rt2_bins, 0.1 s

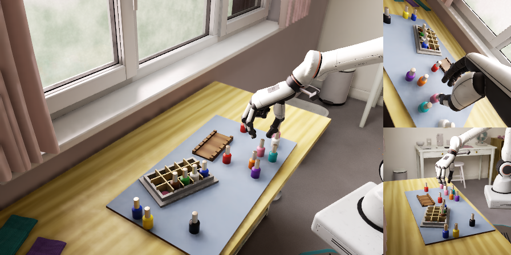R 487 136 115, 1 2 -100, 63 78 2, 33, tips 21 39 177, 33 94 178, 9 94 177, -14 57 94, -30 55 85. Camera -210 923 782, 69 -48 -54, -55 -83 3

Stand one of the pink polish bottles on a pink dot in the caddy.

0 128 125 127 128 128 128 192 128 128 128 128 128 128 128 128 128 128 128 128 128 128 128
